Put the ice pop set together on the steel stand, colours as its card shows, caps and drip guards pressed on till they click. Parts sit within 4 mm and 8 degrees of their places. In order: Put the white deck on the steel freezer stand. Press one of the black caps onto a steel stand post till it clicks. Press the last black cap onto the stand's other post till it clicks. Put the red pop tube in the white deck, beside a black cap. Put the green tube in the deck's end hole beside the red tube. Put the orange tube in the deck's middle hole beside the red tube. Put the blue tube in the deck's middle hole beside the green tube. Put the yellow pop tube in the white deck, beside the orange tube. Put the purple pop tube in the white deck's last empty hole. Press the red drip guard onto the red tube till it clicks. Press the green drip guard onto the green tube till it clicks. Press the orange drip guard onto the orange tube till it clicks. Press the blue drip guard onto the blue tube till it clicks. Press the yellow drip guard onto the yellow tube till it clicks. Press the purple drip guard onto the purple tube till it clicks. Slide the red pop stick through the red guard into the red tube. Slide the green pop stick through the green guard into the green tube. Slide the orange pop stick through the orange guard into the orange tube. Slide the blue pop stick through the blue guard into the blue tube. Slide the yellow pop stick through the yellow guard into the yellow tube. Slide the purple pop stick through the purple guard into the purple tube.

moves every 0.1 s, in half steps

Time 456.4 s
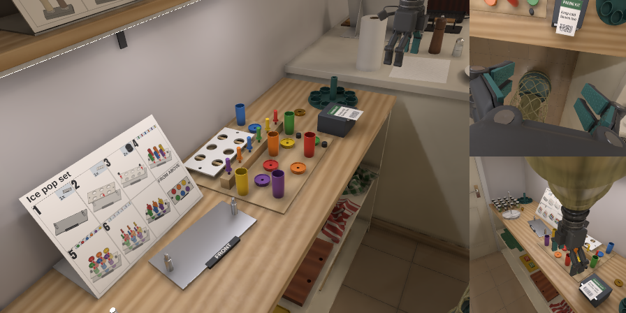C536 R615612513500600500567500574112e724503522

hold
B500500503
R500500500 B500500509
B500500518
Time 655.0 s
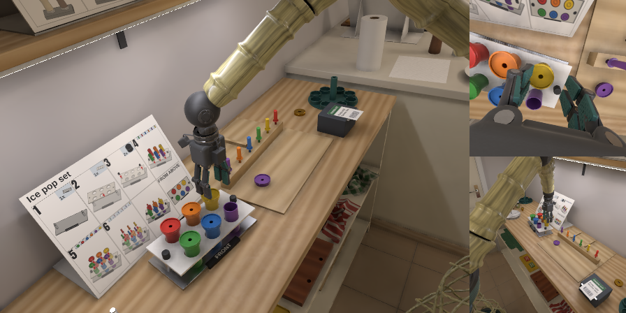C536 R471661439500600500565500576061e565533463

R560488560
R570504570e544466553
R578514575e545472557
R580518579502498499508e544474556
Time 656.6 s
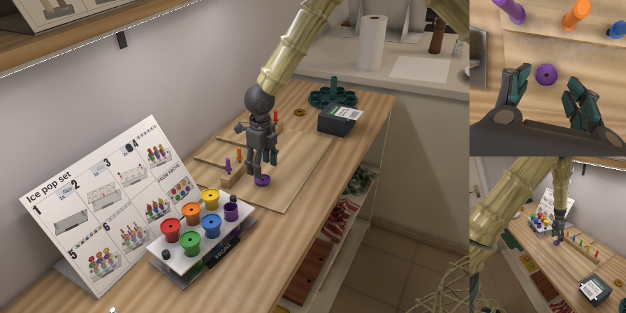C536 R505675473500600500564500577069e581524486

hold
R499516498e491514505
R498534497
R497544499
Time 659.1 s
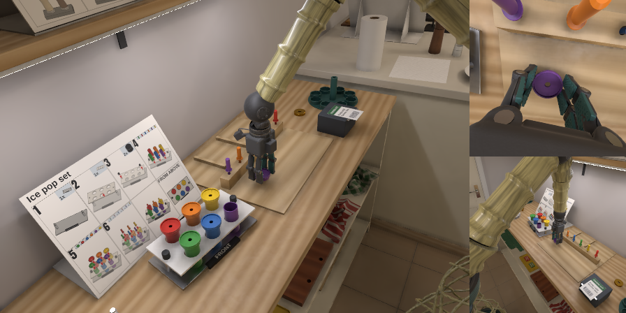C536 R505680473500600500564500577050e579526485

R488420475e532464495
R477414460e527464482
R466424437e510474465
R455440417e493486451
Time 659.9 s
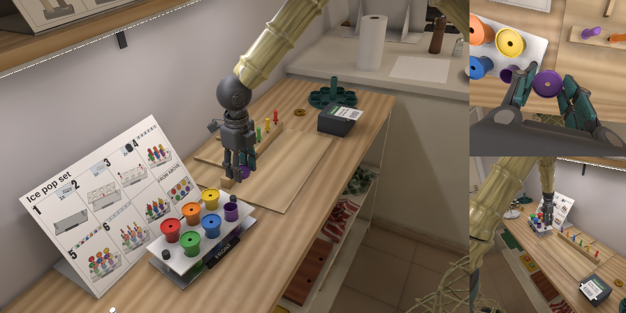C536 R489656443500600501564499577050e577520467

R460506426
R466506441
R477508456
R484508468
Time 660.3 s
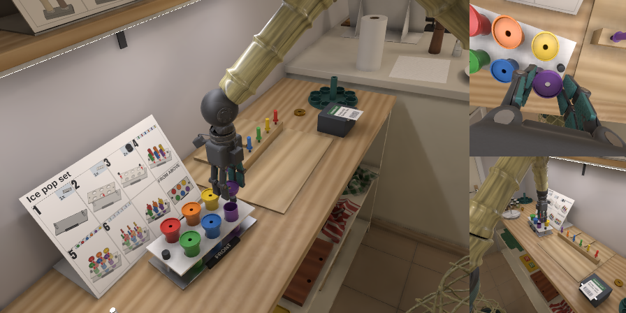C536 R481657429500600500564499577050e571525458

R488506479
R492506486
R497508490
R500508496
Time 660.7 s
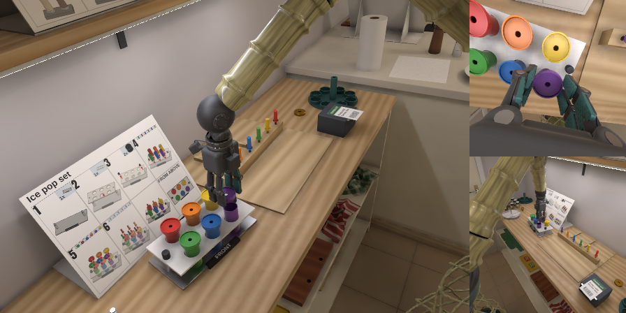C536 R479659426500600500564500577050e569526455

R499506498
R500502500
hold
hold
hold
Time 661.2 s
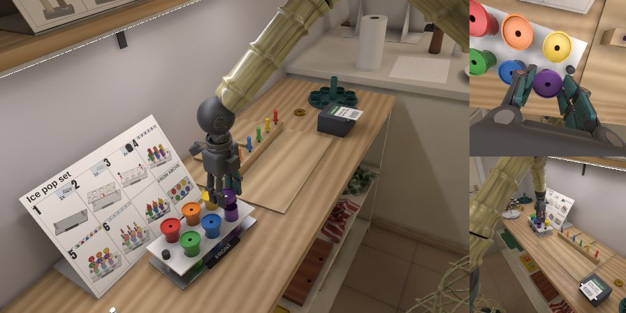C536 R479660425500600500564500577050e569527455

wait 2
R502502499
R502504496
R504508495
R506508494500502500500
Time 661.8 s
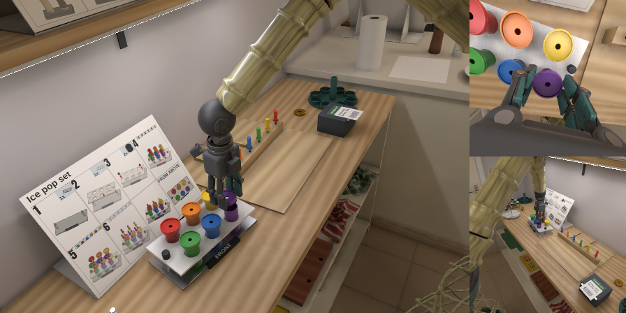C536 R480661425500600500564500576050e569527455

R507508496
R507508496
R507508496
R504508495
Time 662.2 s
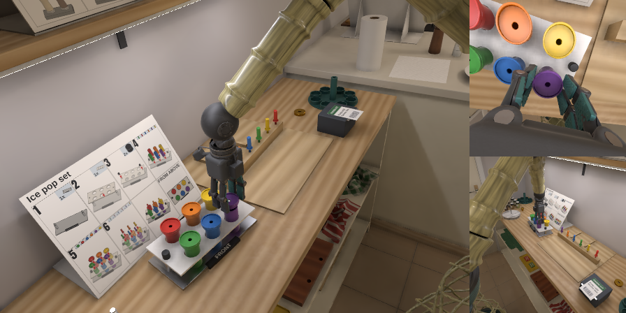C536 R481663424500600500565500576050e568527454

R502508496
R502510499
R500510500
R500508500
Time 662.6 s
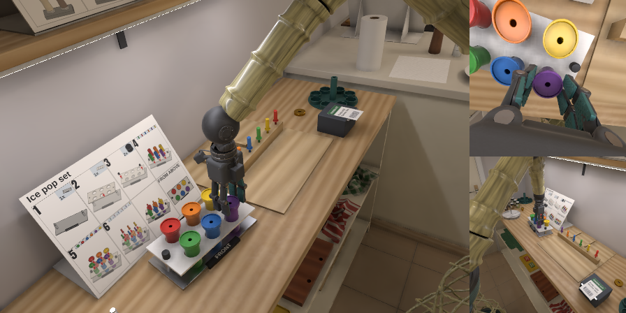C536 R481665424500600500565500576050e568528453

R500508500
R502508499e495508507
R501510497e495508507
R500510500e494506501
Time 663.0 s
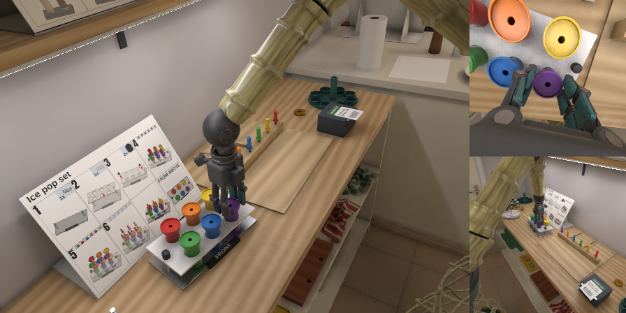C536 R481667424500600500565500576050e567529454

R500510500
R500514500
R500518500
R500520500
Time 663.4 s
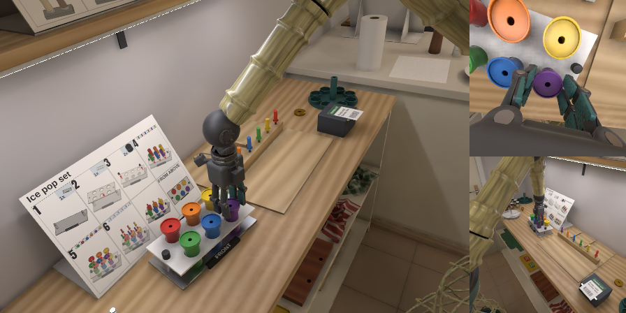C536 R481667424500600500565500576050e566529454

R500502500
hold
hold
hold
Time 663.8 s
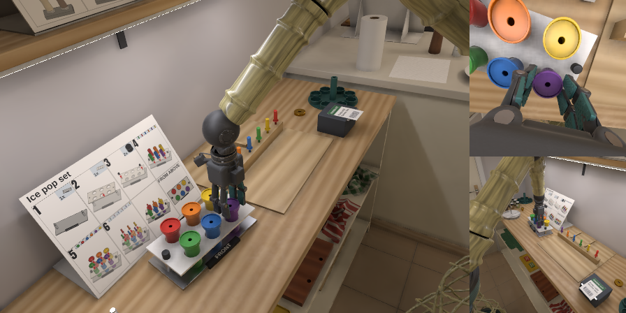C536 R481667424500600500565500576050e567529454

hold
hold
R500502500500500500511
hold
hold
